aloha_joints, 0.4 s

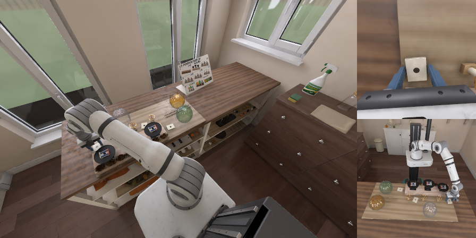R joints -25 63 71 0 45 27, 665 278 26, 1 0 -100, -4 -100 0, 54. Torso joints 543. Base. Head -40 49. Camera -17 100 791, 50 -42 -76, -64 -77 0
[-0.431, 1.099, 1.247, -0.002, 0.787, 0.474, 0.49, 0.543, 0.000, 0.000, 0.000, -0.698, 0.856]

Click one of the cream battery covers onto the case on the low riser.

[-0.431, 1.100, 1.245, -0.002, 0.788, 0.479, 0.31, 0.543, 0.000, 0.000, 0.000, -0.697, 0.856]
